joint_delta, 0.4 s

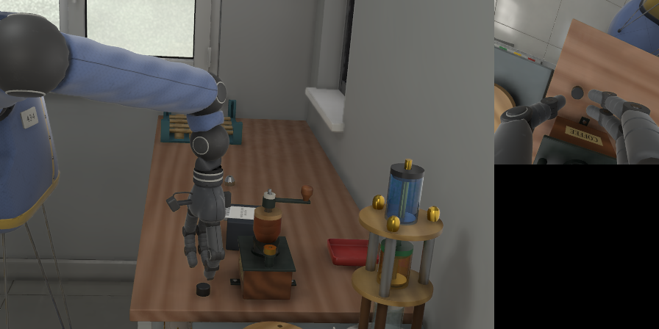R joints 128 55 -129 126 -73 12 41, 608 -351 71, 0 0 -100, -42 91 0, 37, tips 0 -31 176, 15 29 178, -15 29 178. Torso joints 531. Base. Camera 703 -1702 737, -1 95 -31, 100 3 6

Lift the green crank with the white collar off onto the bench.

R573484522475455595484501t500499500i500500500m500500500 T498 B500500500
